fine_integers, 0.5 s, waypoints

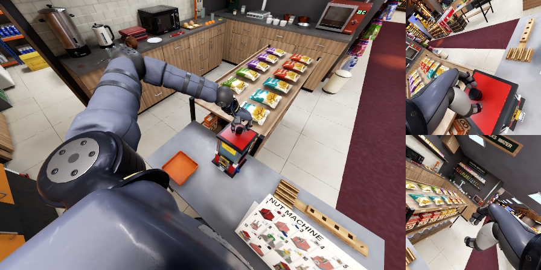R 460 -370 560, 51 24 -82, 75 34 57, 37, tips 15 20 124, 23 73 125, 6 73 126, -10 40 66, -21 39 60. L 540 184 331, -1 0 -100, -82 58 1, 42, tips 15 -18 124, 24 -75 125, 7 -75 125, -10 -40 66, -22 -39 59. Base. Head 40 52. Camera 107 48 826, 47 40 -79, 65 -76 0
45951,-36971,55975,14747,23001,7174,3749,1514,2026,12448,2337,7296,12534,634,7254,12564,-966,4026,6592,-2102,3870,5976,53977,18446,33093,14429,-27809,-131,4195,1490,-1830,12424,2407,-7538,12490,657,-7512,12534,-961,-4022,6597,-2157,-3939,5924,0,0,0,7022,9091

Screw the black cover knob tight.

45970,-36974,55982,14748,22999,7177,3750,1436,2000,12450,2336,7303,12532,632,7248,12567,-970,4034,6545,-2122,3915,5939,54107,18470,33114,24885,-19153,-68,4213,1468,-1824,12424,2406,-7547,12488,656,-7518,12530,-962,-4022,6606,-2137,-3942,5932,0,0,-5,7017,9091
